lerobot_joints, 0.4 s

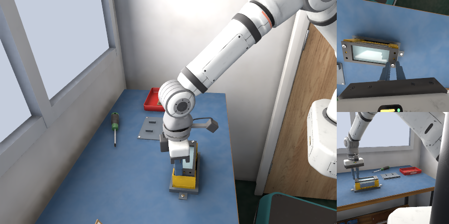R joints -43 45 86 0 50 -167, 510 417 882, 0 -1 -100, -50 86 -1, 15. Torso joints 493. Camera 318 852 1371, 38 -76 -54, -90 -43 -3
{"j1.pos": -43.0, "j2.pos": 45.2, "j3.pos": 85.5, "j4.pos": -0.5, "j5.pos": 49.7, "j6.pos": -167.0, "grip.pos": 13, "t1.pos": 493.4}

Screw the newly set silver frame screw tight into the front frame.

{"j1.pos": -42.9, "j2.pos": 45.2, "j3.pos": 85.5, "j4.pos": -0.3, "j5.pos": 49.9, "j6.pos": -148.4, "grip.pos": 0, "t1.pos": 493.4}
